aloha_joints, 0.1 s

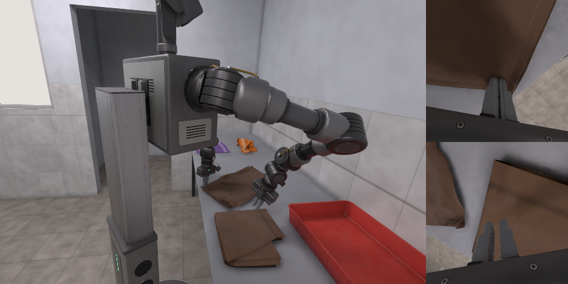R joints 74 36 -125 108 -31 -16 -32, 388 -181 86, -1 34 -94, 3 -94 -34, 10. L joints 60 27 -110 93 -58 -26 65, 385 200 17, -5 0 -100, -100 -3 5, 1. Torso joints 918. Base. Camera -292 -658 638, 61 73 -30, 77 -63 4
[1.045, 0.466, -1.914, 1.625, -1.020, -0.451, 1.132, 0.01, 1.285, 0.637, -2.181, 1.888, -0.540, -0.278, -0.556, 0.09, 0.918, 0.000, 0.000, 0.000]

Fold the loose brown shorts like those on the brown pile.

[1.042, 0.466, -1.915, 1.622, -1.017, -0.452, 1.129, 0.01, 1.285, 0.637, -2.180, 1.889, -0.541, -0.277, -0.556, 0.12, 0.918, 0.000, 0.000, 0.000]
